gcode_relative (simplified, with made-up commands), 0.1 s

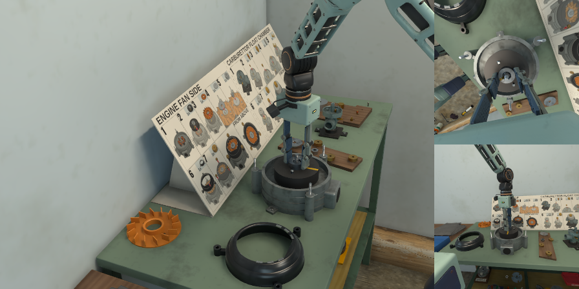R 472 -139 120, 0 0 -100, 97 -26 0, 41. Base. Camera 139 925 807, 41 -76 -50, -90 -44 -6

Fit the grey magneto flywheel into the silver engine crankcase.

G91 G1 X-0.4 Y0.0 Z-4.8 A0.0 B0.0 C0.0 S59.3
